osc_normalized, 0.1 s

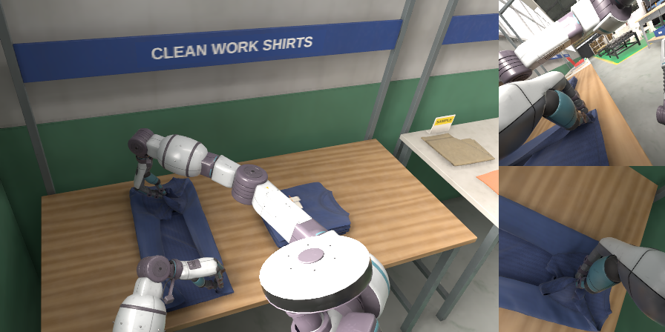R 916 -367 81, -50 -41 -76, 58 49 -64, 0, tips 22 50 154, 30 66 155, 6 62 154. L 490 -137 54, -27 -36 -89, 53 72 -45, 0, tips 21 -47 153, 29 -65 156, 5 -60 153. Base. Camera 49 607 1262, 34 -70 -62, -87 -49 8

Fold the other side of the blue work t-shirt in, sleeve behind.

[0.017, 0.021, -0.022, 0.000, 0.000, 0.000, 0.99, 0.000, 0.000, 0.000, 0.000, 0.000, 0.000, 0.000, 0.000, 0.000, 0.010, 0.020, -0.010, 0.000, 0.000, 0.000, 1.00, 0.000, 0.000, 0.000, 0.000, 0.000, 0.000, 0.000, 0.000, 0.000, 0.000, 0.000, 0.000]
